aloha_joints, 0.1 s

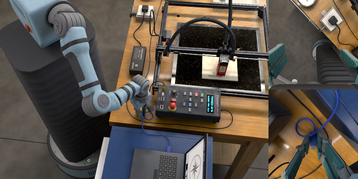R joints -31 54 106 -132 69 104, 191 -416 870, 0 0 -100, -100 1 0, 16. L joints 69 0 46 0 -115 0, 552 212 1127, 0 0 -100, 0 -100 0, 120. Torso joints 496. Camera -251 -1058 2184, 31 48 -82, 80 -60 -5
[1.197, -0.001, 0.804, -0.001, -2.001, 0.000, 1.00, -0.541, 0.941, 1.855, -2.306, 1.208, 1.824, 0.13, 0.496]

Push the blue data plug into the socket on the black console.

[1.198, -0.001, 0.803, -0.001, -2.001, 0.001, 1.00, -0.565, 0.962, 1.864, -2.290, 1.165, 1.795, 0.07, 0.496]
